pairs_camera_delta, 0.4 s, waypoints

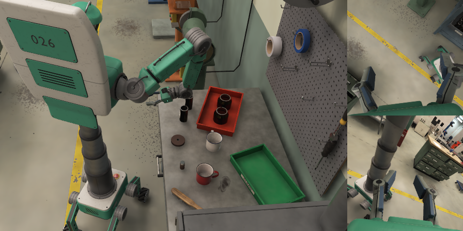R -142 -87 1872, -96 24 16, -14 -88 45, 40. L -676 -410 2014, 24 39 89, 81 42 -40, 116. Base. Camera 1494, 2 -70 -71

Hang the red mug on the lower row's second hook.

R: position x=+63 y=+82 z=-44 rotation rx=+5.1 ry=-11.1 rz=-23.2 | L: position x=+0 y=+0 z=+0 | base forward=+0 left=+0 turn_left=+0.0
